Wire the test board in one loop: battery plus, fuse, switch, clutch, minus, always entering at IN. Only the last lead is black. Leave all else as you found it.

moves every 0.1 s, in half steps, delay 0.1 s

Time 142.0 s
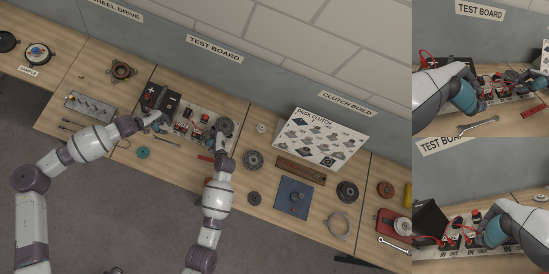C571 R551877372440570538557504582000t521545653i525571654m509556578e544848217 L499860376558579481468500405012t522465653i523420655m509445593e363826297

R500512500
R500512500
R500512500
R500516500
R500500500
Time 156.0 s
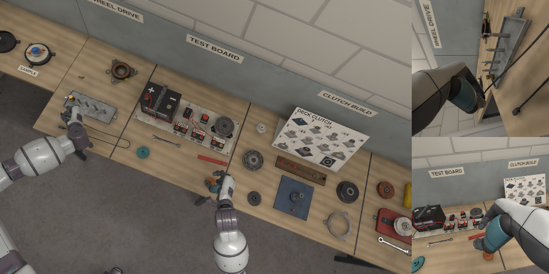C571 R552828306457581541569500572016t521533654i523583655m509554593e578855174 L372864389424559527471506405000t521457653i526431655m509445579e320809276

R476514514 L524410495498504496500e495476498
R477514513 L526402494498504496500e497480499
R477514513 L527396493499506498500e501482502
R477512513 L529394492499506498500
R477518513 L531394492497504497500
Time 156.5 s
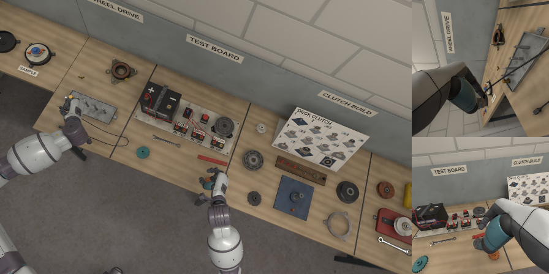C571 R546832310457581541569500572016t521533654i523583655m509554593e575857178 L379838387427562530466506406000t521457653i526431655m509444579e319803276

R478514515 L532394494497504497500
R478516515 L532394494498506496500
R477514513 L532394494498506496500
R477514513 L531394492498506496500t505484495e523476519
R477516513 L533394491499506498500e525472520
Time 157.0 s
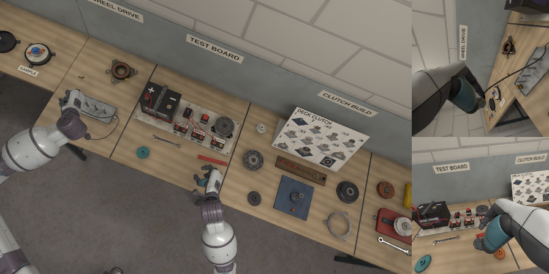C571 R540835314457581541569500572016t521533654i523583655m509554593e572859181 L388809385431565532462505408000t521457653i526431655m509444578e324798280

R479516513 L533392491499506498500
R480514515500502500500 L534394493498506496500
R478518515e491504510 L532394494498504496500
R478518515500502500500 L532394494498504496500
R480516515 L531394492498506496500e543460526
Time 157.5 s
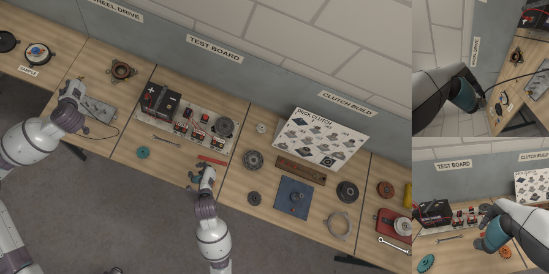C571 R534840318458581541570500572016t521533654i523583655m509554593e569860184 L396780383435568535457505410000t522457653i526431655m509444578e333791287

R479516513500502500500 L533394491499506498500
R479516513500504500500 L531392492499506498500
R480516515 L533394491498506496500
R480518515 L534396493498506496500
R478518515502502499500 L536396492499506498500e554446515
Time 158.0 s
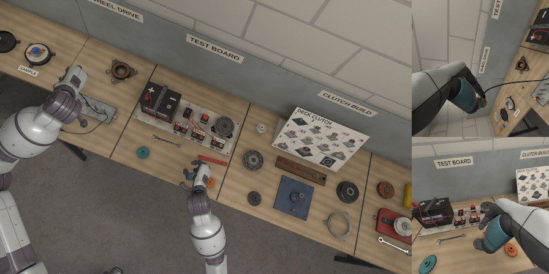C571 R529845322459581542571500570016t521533654i523583655m509554593e565863187 L405752381440571537452505412000t522457653i526431655m509444578e347780293

R478516515 L537396491501506497500e557442513
R479516513500502500500 L541396490500506496500e560440510
R481520512 L545404488498506496500e563438507
R480518515500504500500 L549408489499506498500
R480518515 L556414488501506497500
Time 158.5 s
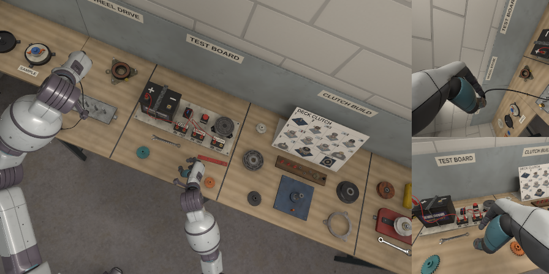C571 R523849326460581543573500568016t521533654i523583655m509554593e560865190 L417725378444573539448505415000t522457653i526431655m509444578e364763295

R480516515500502500500 L559420487500508496500
R482518514500502500500 L563426485498508496500
R479518513 L567430484498508496500
R479518513500502500500 L571436484500506496500
R482518514 L576442484500506496500e567446484
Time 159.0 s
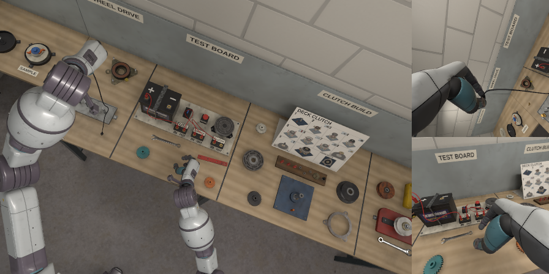C571 R518854330461581543574500567016t521533654i523583655m509554593e556867193 L435705374450576541443506418000t522457653i526431655m509444578e384748293

R480518515500502500500 L579448483500508496500
R480516515 L579454481500508496500
R480518515502502499500e489504509 L579462483498508496500
R480518515502504499500 L578468484499506498500
R480518515 L576474484501506497500
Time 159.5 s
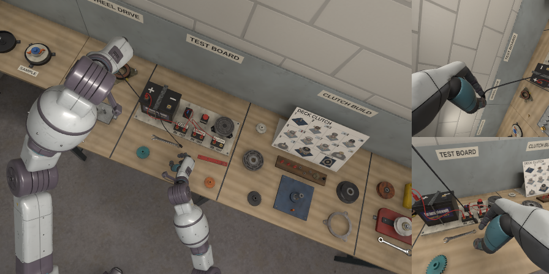C571 R513859334462581545576500566016t521533654i523583655m509554593e552868196 L456693369455579543438507422000t522457653i526431655m509444578e403736288

R479518513 L571478484500506496500
R481516512500502500500 L564484487498506496500
R484514513 L559488487499506498500
R484514513500502500500 L554492489501504497500
R485512510 L547494489501504497500
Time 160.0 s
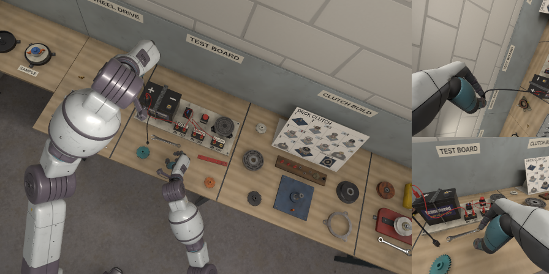C571 R508864337462581545576500564016t521533654i523583655m509554593e547870198 L474689366460580544434508425000t522457653i526431655m509444578e417731282

R489510509500502500500 L540494492
R489510509 L534494493499502498500
R488510507 L527496493499502498500
R490508506 L521498494
L514498497502502499500
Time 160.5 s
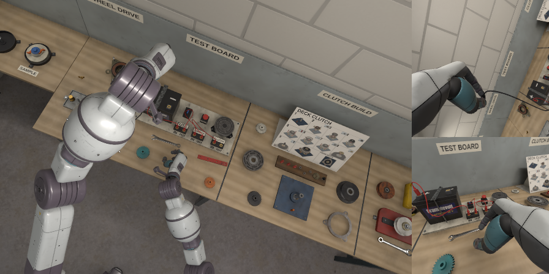C571 R505866340463581545577500564016t521533654i523583655m509554593e544871200 L482688363461581545433509426000t522457653i526431655m509444578e424729279

R498502501 Lt505484495e497496499
R500502500500502500500
L498500501499500498500
hold
R498500501 L504502498
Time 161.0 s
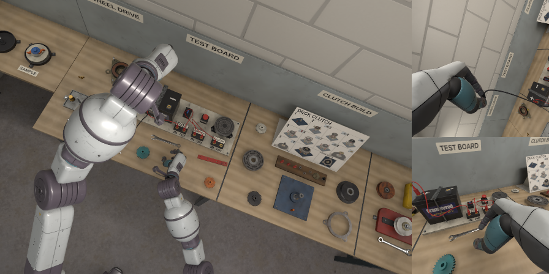C571 R505866340463581546578500563016t521533654i523583655m509554593e544871200 L483688363462581545433510427000t524458653i526431655m509444578e424728279

R496504502 L507502495
R496504502e503496501 L506502493
hold
hold
R500500500
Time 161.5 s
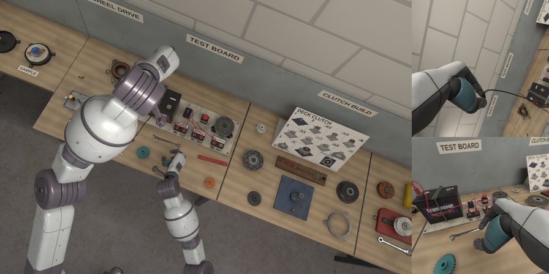C571 R504867340463581545578500563016t521533654i523583655m509554593e544871200 L484688362462581545433510427000t524458653i526431655m509444578e424729279

hold
hold
hold
R500498500
hold
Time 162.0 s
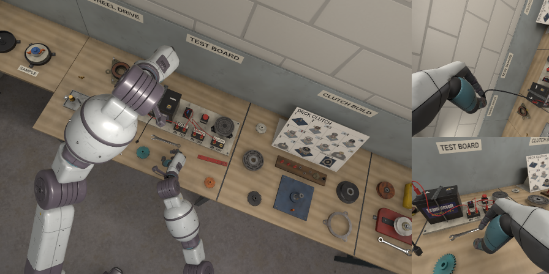C571 R504867340463581546578500563016t521533654i523583655m509554593e544871200 L484688362462581545433510427000t524458653i526431655m509444578e424729279

hold
hold
hold
hold
hold
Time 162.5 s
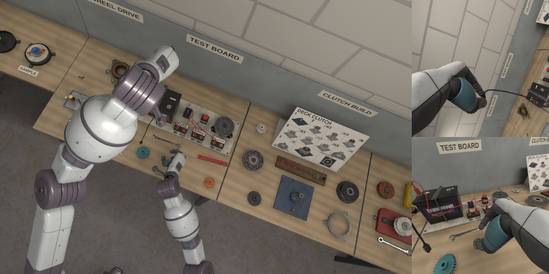C571 R504867340463581546578500563016t521533654i523583655m509554593e544871200 L484688362462581545433510427000t524458653i526431655m509444578e424729279

hold
hold
hold
hold
hold
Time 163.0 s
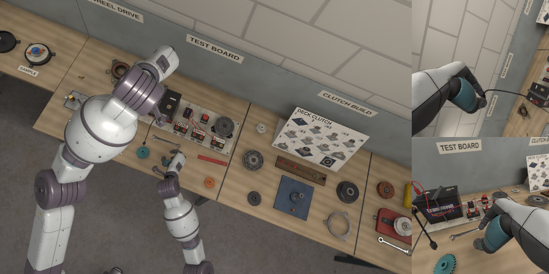C571 R504867340463581546578500563016t521533654i523583655m509554593e544871200 L484688362462581545433510427000t524458653i526431655m509444578e424729279

hold
hold
hold
hold
hold
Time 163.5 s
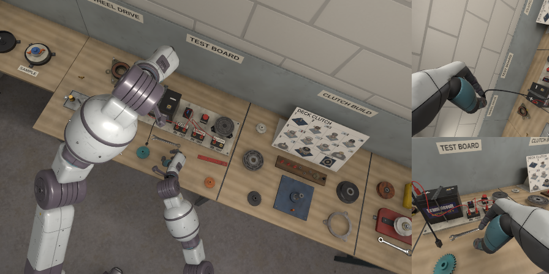C571 R504867340463581546578500563016t521533654i523583655m509554593e544871200 L484688362462581545433510427000t524458653i526431655m509444578e424729279

hold
hold
Lt502484495
hold
hold
